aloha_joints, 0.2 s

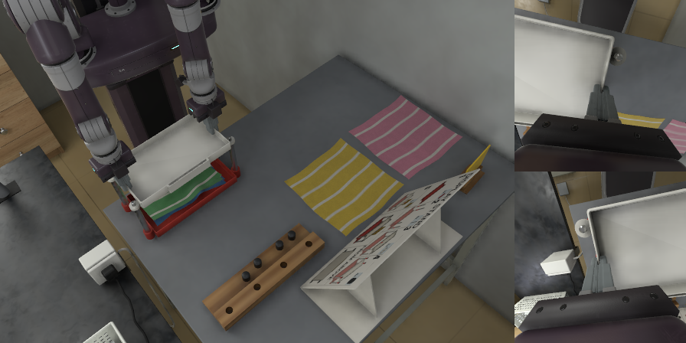R joints 8 25 44 105 1 6 -17, 351 -230 179, 1 0 -100, -14 99 0, 3. L joints -28 36 25 118 0 0 35, 314 54 177, 0 0 -100, -14 99 0, 3. Torso joints 855. Base. Camera 1157 -249 1122, -54 27 -80, 54 84 -8
[-0.487, 0.634, 0.442, 2.061, 0.006, 0.002, 0.619, 0.03, 0.142, 0.432, 0.768, 1.827, 0.015, 0.109, -0.295, 0.03, 0.855, 0.000, 0.000, 0.000]

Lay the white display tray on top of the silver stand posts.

[-0.482, 0.636, 0.443, 2.060, 0.009, 0.002, 0.619, 0.00, 0.142, 0.437, 0.768, 1.823, 0.003, 0.109, -0.291, 0.00, 0.854, 0.000, 0.000, 0.000]
